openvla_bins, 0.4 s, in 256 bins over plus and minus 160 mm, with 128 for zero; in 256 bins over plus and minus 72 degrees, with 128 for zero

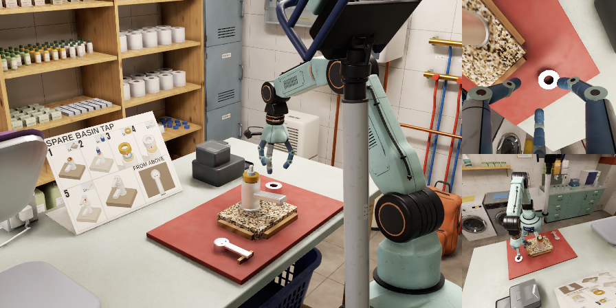R 142 38 1662, -1 94 35, 35 -33 88, 67, tips 0 -42 147, 37 21 146, -36 21 146. Base. Camera 773, 1 -93 -37

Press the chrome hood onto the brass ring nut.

135 156 152 128 118 124 121 128 128 128 128 128 128 128 128 128 128 128 128
